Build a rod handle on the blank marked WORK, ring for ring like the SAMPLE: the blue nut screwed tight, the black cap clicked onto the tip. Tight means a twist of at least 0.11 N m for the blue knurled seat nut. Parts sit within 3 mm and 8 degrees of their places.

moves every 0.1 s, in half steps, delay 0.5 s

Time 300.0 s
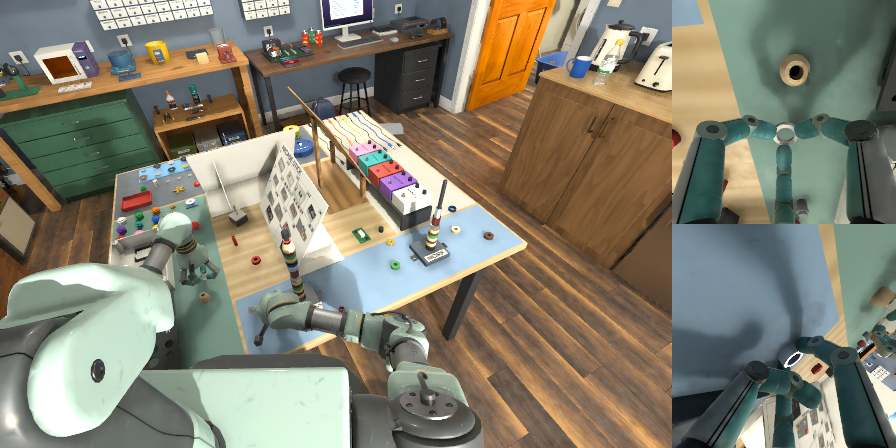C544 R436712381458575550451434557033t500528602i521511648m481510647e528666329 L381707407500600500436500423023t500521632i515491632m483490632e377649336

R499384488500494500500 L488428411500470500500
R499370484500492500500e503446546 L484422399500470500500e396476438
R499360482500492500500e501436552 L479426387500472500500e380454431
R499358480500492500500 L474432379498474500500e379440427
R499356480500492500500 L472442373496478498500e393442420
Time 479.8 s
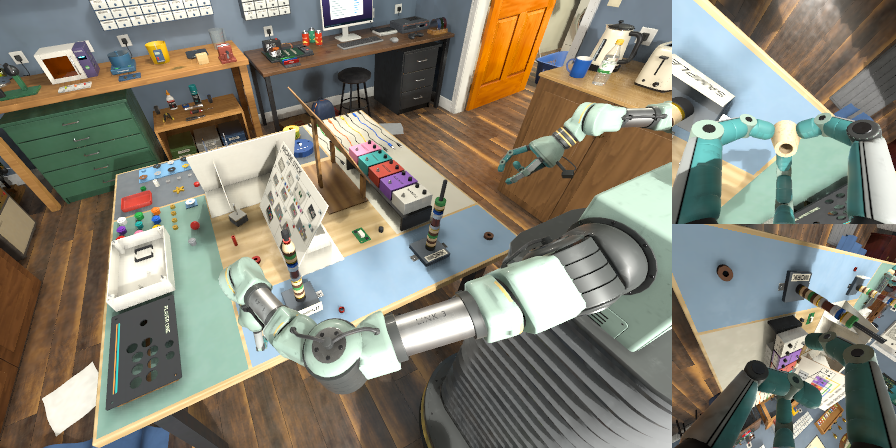C544 R626652451435576499424435499050t500528602i531518647m469518647e735606441 L444694351500600500510500400026t500523632i517490632m482490632e496623304

R511614487
R509602489
R507588492
R506566494
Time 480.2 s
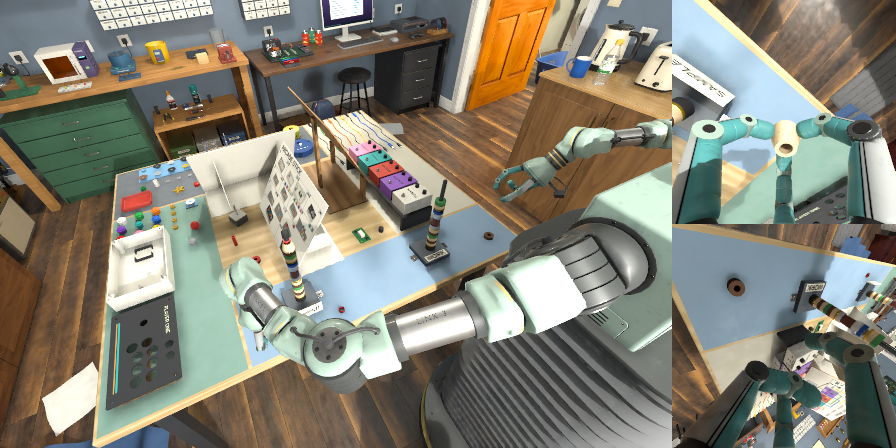C544 R627673449435576499424435499050t500528603i531518647m469518647e735618439 L444694351500600500510500400026t500523632i517490632m482490632e496623304

R506546494
R506528496
R504516496
hold
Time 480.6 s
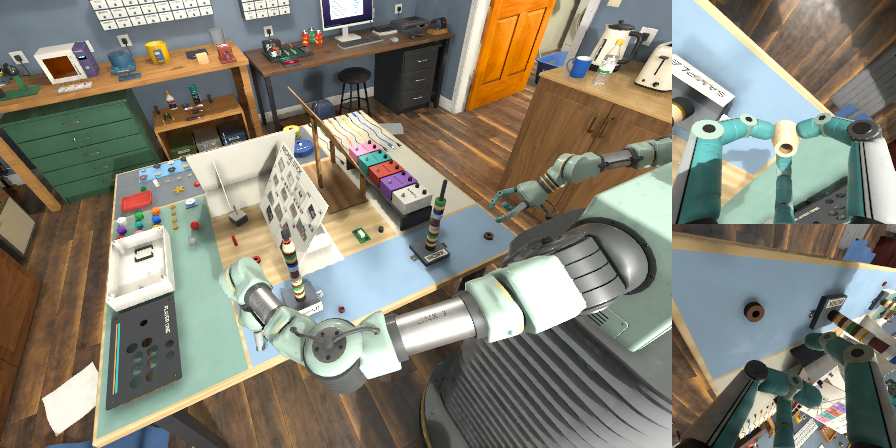C544 R629690448435576499424435499050t500528603i531518647m469518647e734625438 L444694351500600500510500400026t500523632i517490632m482490632e496623304

R502502500
hold
hold
hold
